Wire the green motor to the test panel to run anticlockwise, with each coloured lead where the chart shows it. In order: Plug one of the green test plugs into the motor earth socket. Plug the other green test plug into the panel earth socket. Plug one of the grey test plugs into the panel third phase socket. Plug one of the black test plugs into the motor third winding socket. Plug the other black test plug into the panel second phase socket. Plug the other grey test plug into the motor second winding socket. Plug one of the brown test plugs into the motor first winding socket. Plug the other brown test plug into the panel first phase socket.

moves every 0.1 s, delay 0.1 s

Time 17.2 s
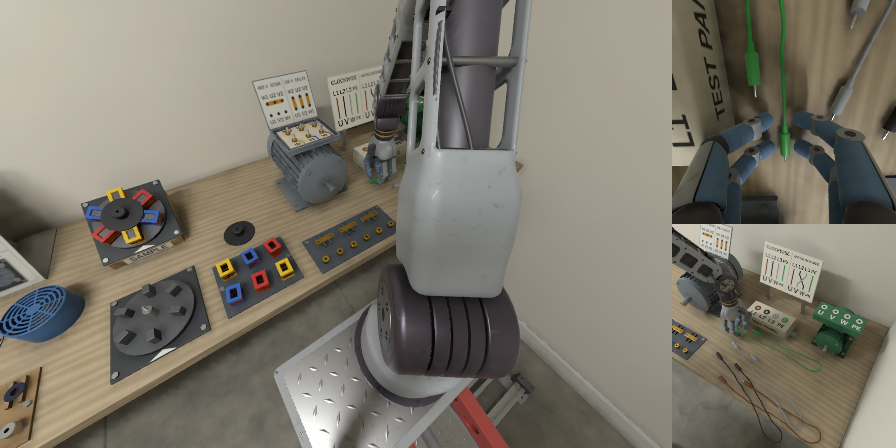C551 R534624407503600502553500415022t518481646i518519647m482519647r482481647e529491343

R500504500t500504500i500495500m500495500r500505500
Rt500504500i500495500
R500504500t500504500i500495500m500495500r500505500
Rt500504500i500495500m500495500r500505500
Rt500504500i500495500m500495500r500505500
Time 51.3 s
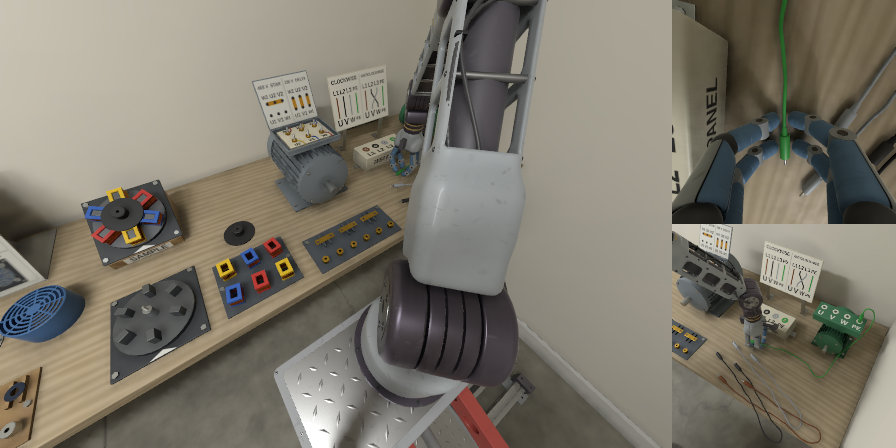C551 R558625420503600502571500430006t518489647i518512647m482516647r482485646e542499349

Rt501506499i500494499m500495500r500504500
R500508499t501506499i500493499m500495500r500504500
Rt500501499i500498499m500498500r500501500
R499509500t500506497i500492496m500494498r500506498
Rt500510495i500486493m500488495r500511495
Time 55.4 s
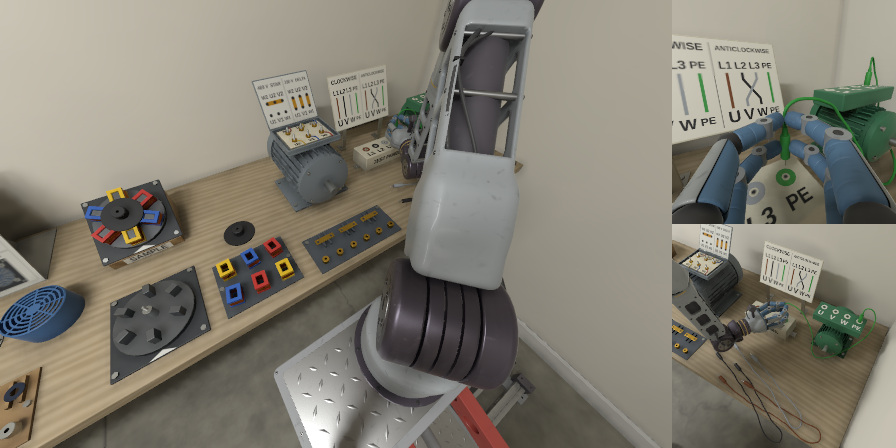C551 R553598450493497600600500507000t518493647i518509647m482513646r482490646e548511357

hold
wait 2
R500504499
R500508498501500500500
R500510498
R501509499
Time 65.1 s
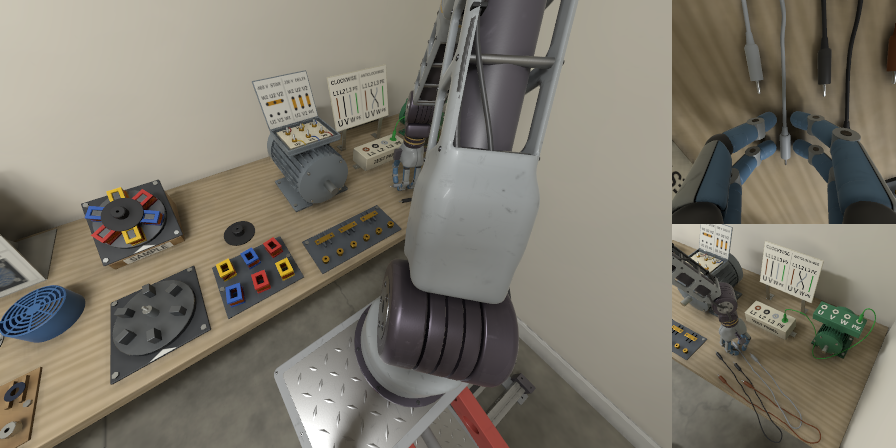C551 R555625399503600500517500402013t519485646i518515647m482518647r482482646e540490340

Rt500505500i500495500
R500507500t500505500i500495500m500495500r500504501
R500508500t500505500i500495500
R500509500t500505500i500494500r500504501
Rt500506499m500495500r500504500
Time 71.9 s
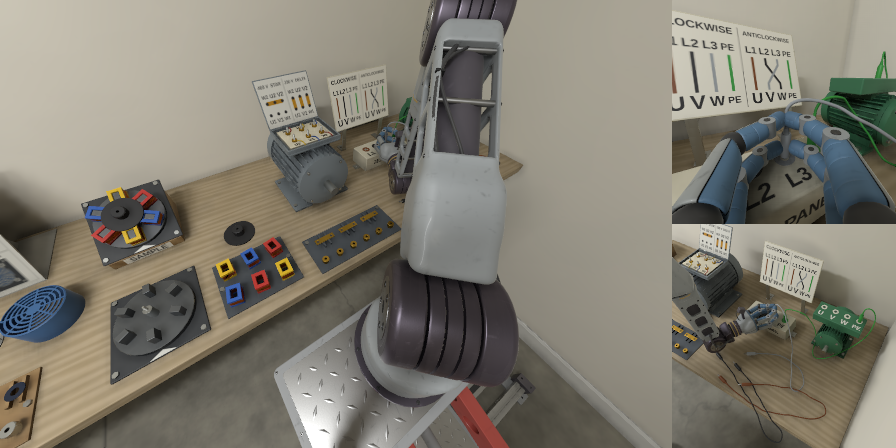C551 R543606443492495600600496508000t519496646i518506647m482512646r482491645e544516362

R500512501r500535476
R500511501
R500511501498500500500r500535477
R500512501
R500513501
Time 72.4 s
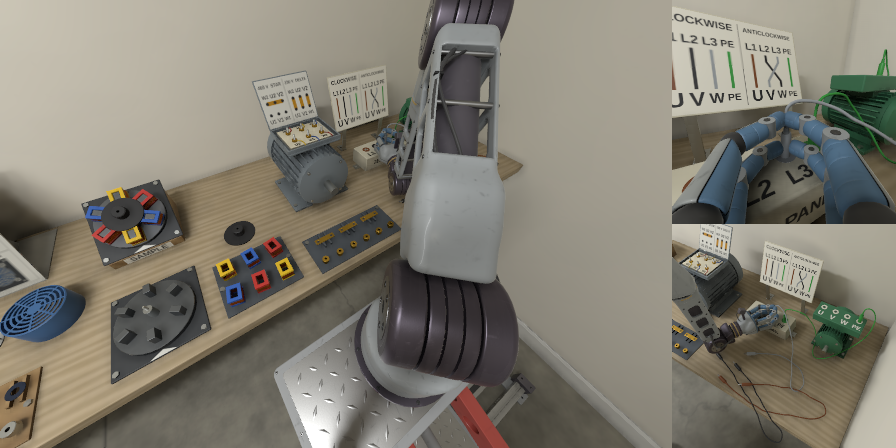C551 R543607444492495600600496508000t519496646i518507647m482512646r482492645e544518363

hold
R500513501
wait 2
R500508501
R500504501
R500500501
R501498501i500461471r500534477
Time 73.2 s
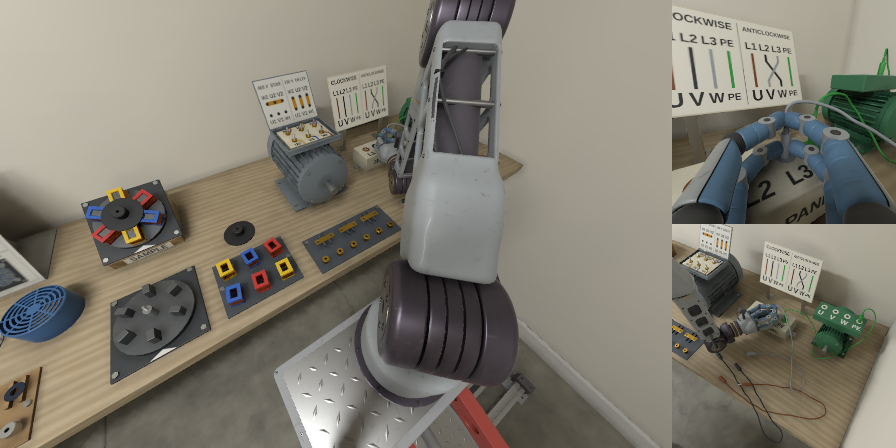C551 R543607444492496600600496508000t519496646i518507647m482512646r482492645e544517362

R501498501t500518488i500471481m500471484r500525485
Rt500499496i500494494m500491495r500506496
R502499500t500486500i500511499m500506500r500491501
R502499499t500485501i500515501m500508501r500489502
R502499494499500500500t499486502i500516502m500509502r500489503
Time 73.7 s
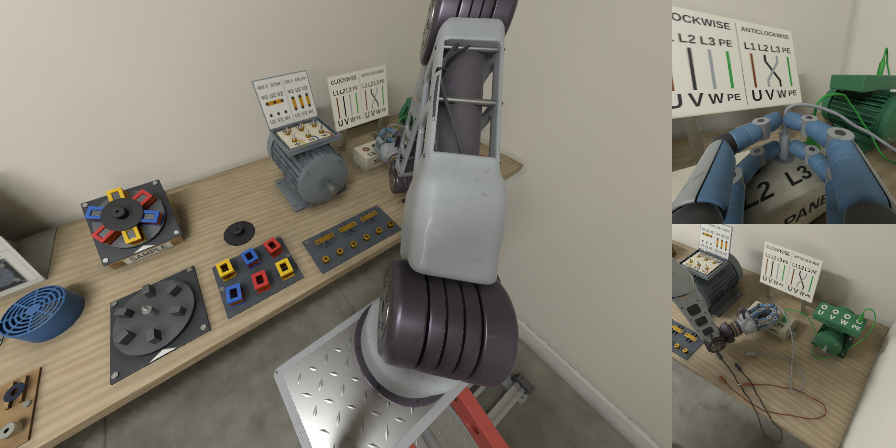C551 R543606444492497600600496508006t519488645i518510645m482514645r482487645e544516361

R501500489496501501500t500495501i500507501m500505501r500494502
R501499485492502503500i500501500m500501500r500499500
R501499483489502505500t500501500
R503497479486503507500t500501500
R503497477484504508500
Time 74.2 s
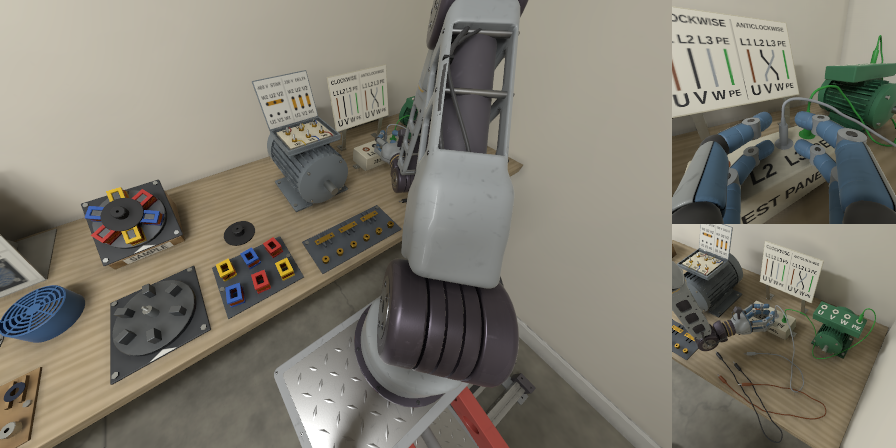C551 R544606437494508599600502506024t519480647i518520646m482520647r482480647e544510357

R503495475483505509500
R503495475483505509500
R504495474483506509500
R504496474483507510500
R504495475484508510500
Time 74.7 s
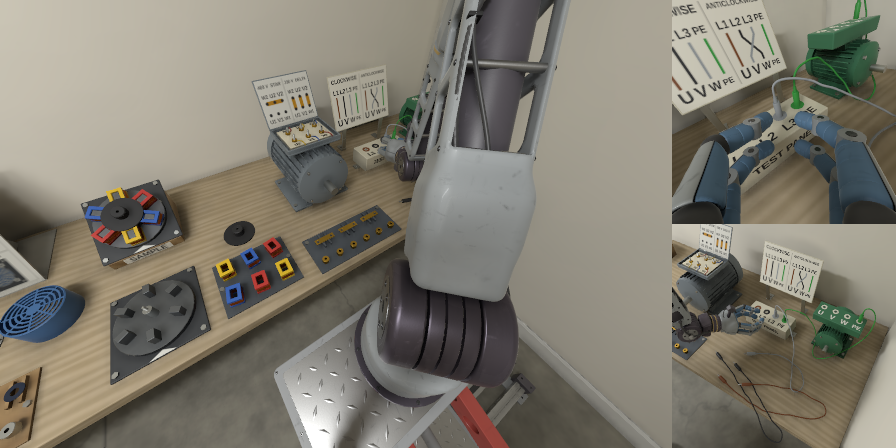C551 R546605424499536593598518493023t519480647i518520646m482520647r482480646e541492343

R505495475484509509500
R505496476484509509500
R504496476485510509500
R504497476485511509500
R504497477486511509500
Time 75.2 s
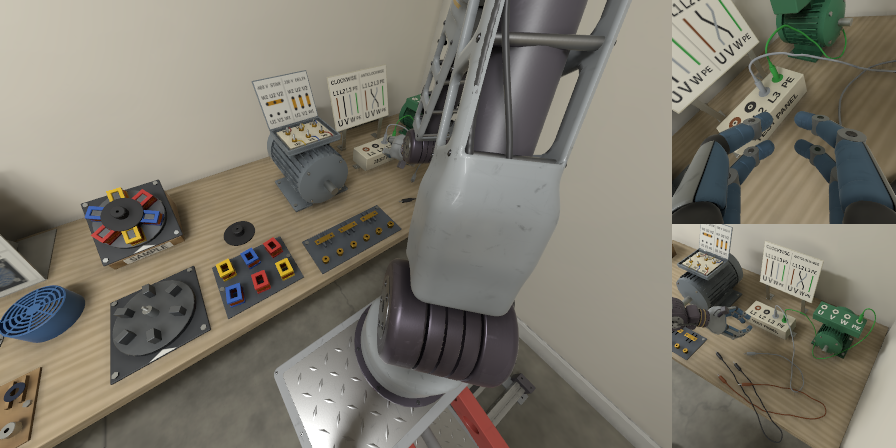C551 R549603411505560580591530471023t519480647i518520646m482520647r482480646e538479327

R505497478486511509500
R505497478486512508500
R504497479486512508500
R503498480486512508500
R504498481486513507500
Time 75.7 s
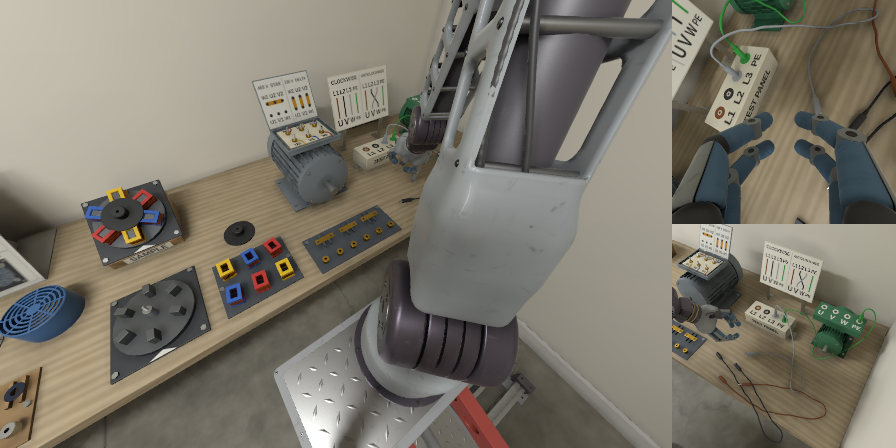C551 R551602399509578561577533446023t519480647i518520646m482520647r482480646e535473314

R504498482487513507500
R504499483487513507500
R505499484487513507500
R505499485486514506500
R504500486486514506500
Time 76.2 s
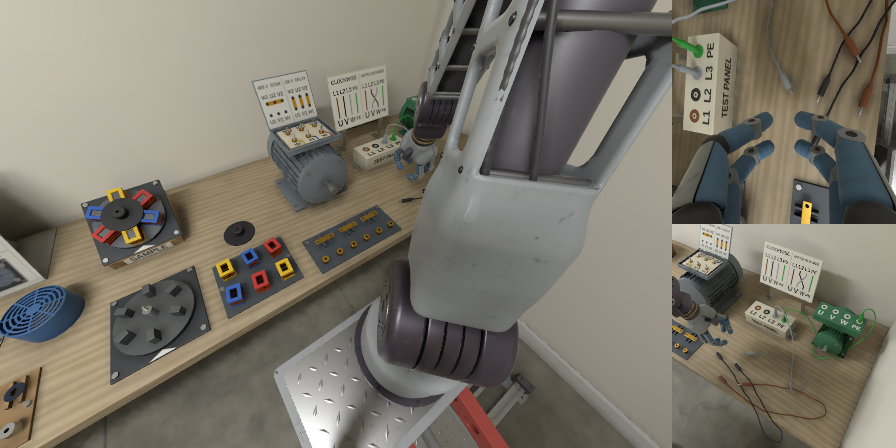C551 R553602389510591539558527423023t519480647i518520646m482520647r482480646e534470309

R503500487486514505500
R503500488486513505500
R502500490486513505500
R502501493487513505500
R502501496489511504500
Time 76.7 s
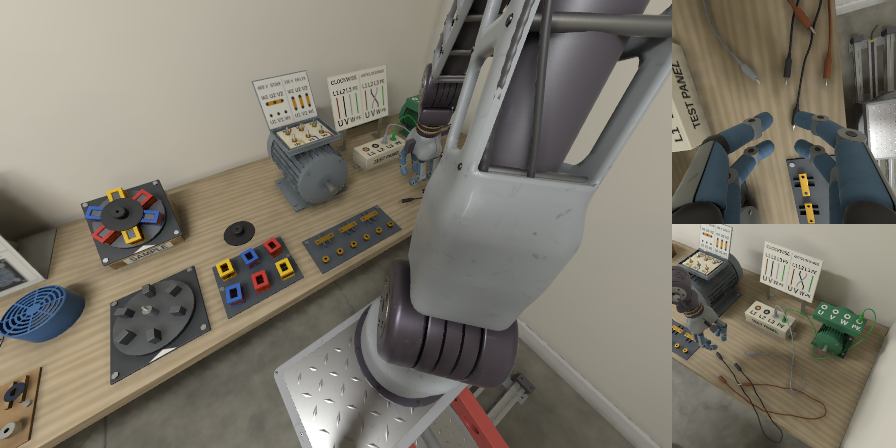C551 R554602383507599514535510407023t519480647i518520646m482520647r482480646e535471311

R502500498491508503500
R501500499494505502500
R500500499496503501500
R500500500
hold
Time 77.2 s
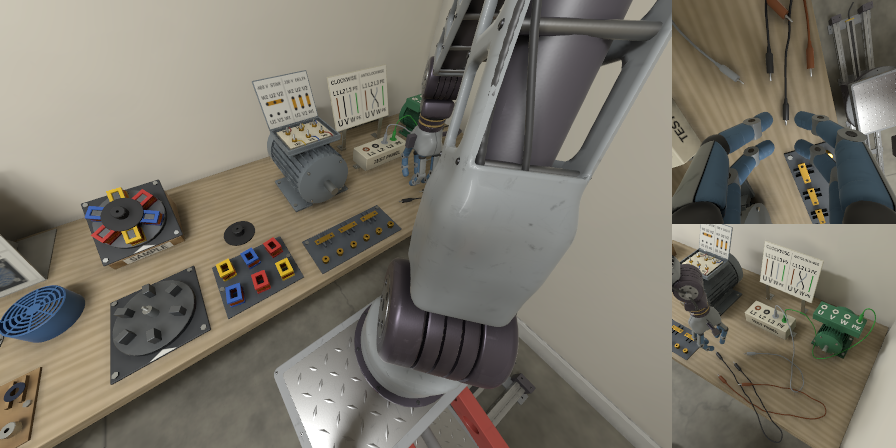C551 R555603381504600501525500403023t519480647i518520646m482520647r482480646e537473315

hold
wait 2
R503508500
R506517501500501500500
R509531501
R509538501500501500500
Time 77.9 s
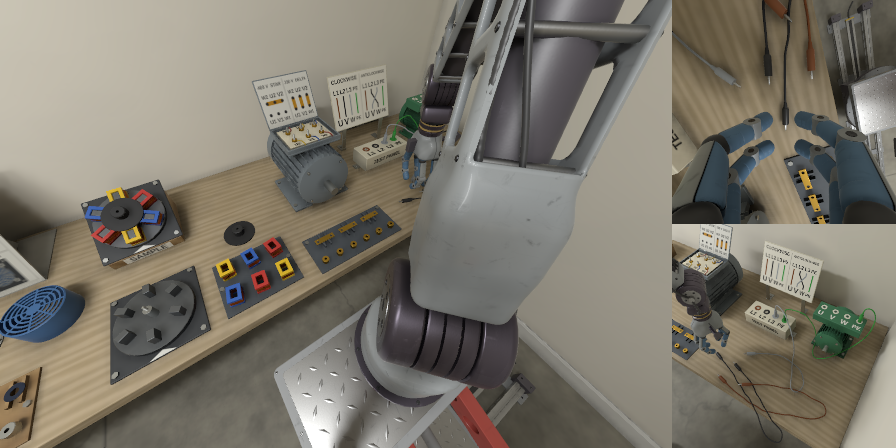C551 R556607381504600501524500403023t519480647i518520646m482520647r482480646e538475318

R507538500
R504529500
R502521500
R500516500
R500511500
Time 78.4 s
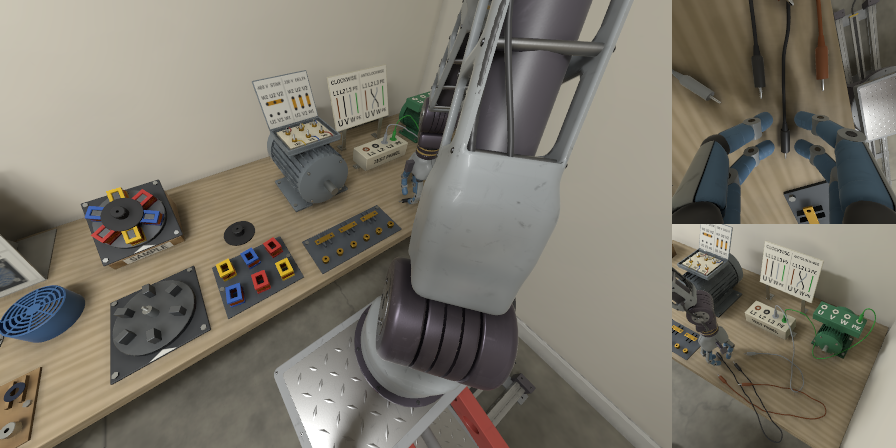C551 R559623381504600501523500403023t519480647i518520646m482520647r482480646e542482329

R500508500t500502500i500499500m500498500r500501500
R500504500t500506500i500496500m500495500r500505500
R500503500i500496500r500504500
R500504500t500506500i500496500m500495500r500504500
Rt500506500i500495500m500495500r500504500
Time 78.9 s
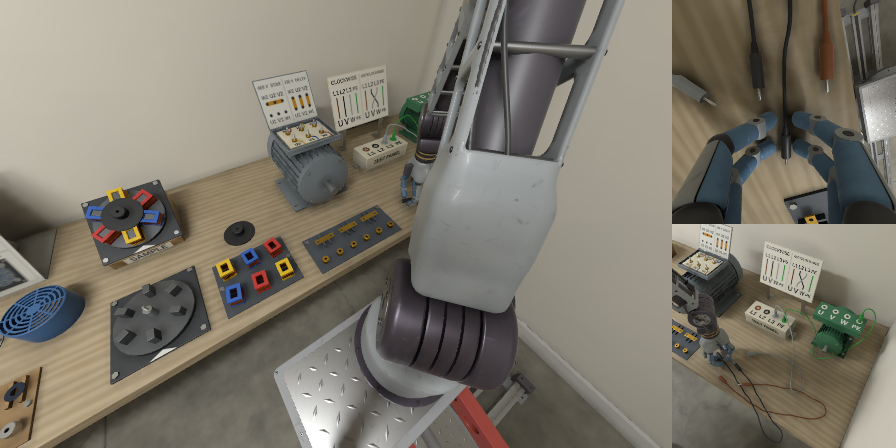C551 R559625382503600501523500403014t519486647i518516646m482517647r482483646e543483331

R500505500t500505500r500504500
Rt500506500i500495500m500495500r500504500
R500506500t500506499i500495500m500495500r500504500
R500507500i500495500r500504500
R500508500t500505500i500495500
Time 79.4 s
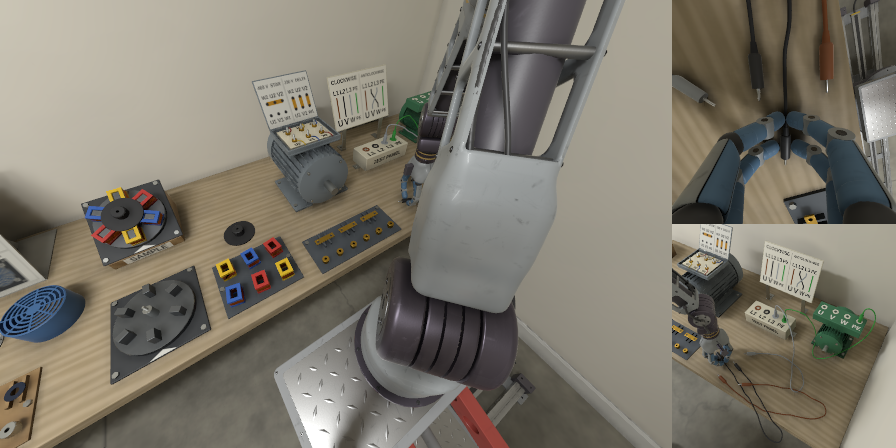C551 R559625382503600500524500403000t519494647i518511647m482515646r482487646e543484332

Rt500505500i500494500r500504501
Rt500505500
Ri500493499m500501500r500499500
Rt500503499i500491499
Rt500507497i500491496m500494498r500506498
